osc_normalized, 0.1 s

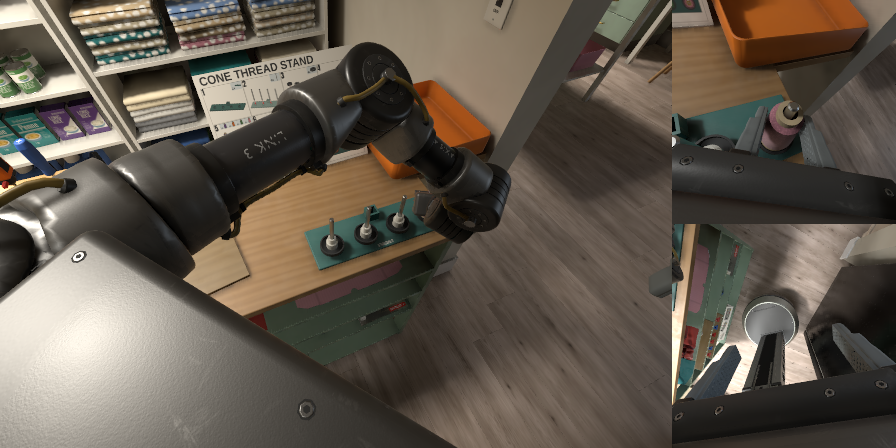R 362 -222 1269, 0 0 -100, 0 -100 0, 110. L 654 68 957, 74 23 -63, 33 -94 4, 39. Base. Head 29 54. Camera 114 35 1525, 51 29 -81, 49 -87 0

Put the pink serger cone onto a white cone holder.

[0.000, 0.000, 0.000, 0.000, 0.000, 0.000, -1.00, 0.000, 0.000, 0.000, 0.000, 0.000, 0.000, 0.06, 0.000, 0.000, 0.000, 0.000, 0.000]
